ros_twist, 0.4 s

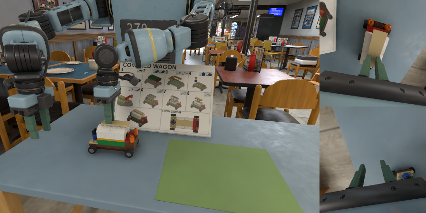R 582 -250 118, 1 -1 -100, -100 5 -1, 40. L 477 -76 118, 3 -1 -100, 100 -3 3, 13. Base. Camera 1044 137 401, -92 -7 -37, -9 100 2

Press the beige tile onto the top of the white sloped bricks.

right_twist: {linear: {x: -0.002, y: 0.000, z: -0.003}, angular: {x: 0.00, y: 0.00, z: 0.00}}
right_gripper: {position: 0.040}
left_twist: {linear: {x: 0.008, y: -0.013, z: 0.049}, angular: {x: -0.02, y: -0.01, z: 0.00}}
left_gripper: {position: 0.013}
cmd_vel: {linear: {x: 0.000, y: 0.000}, angular: {z: 0.000}}
